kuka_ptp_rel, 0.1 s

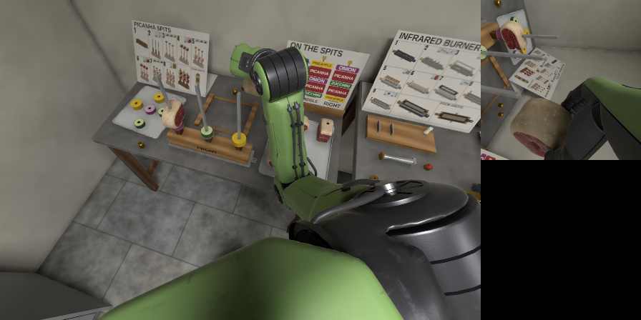R joints 25 10 139 -103 -58, 519 -251 487, 50 -65 -57, 78 62 -2, 49, tips 14 13 125, 22 76 126, 4 77 126, -12 76 121. Torso joints 816. Base. Camera 111 -28 834, 46 -20 -87, -40 -92 0

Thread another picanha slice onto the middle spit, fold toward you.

GRIP(33.6)
SET_base({forward 0.0, left 0.0, turn_left -0.87})
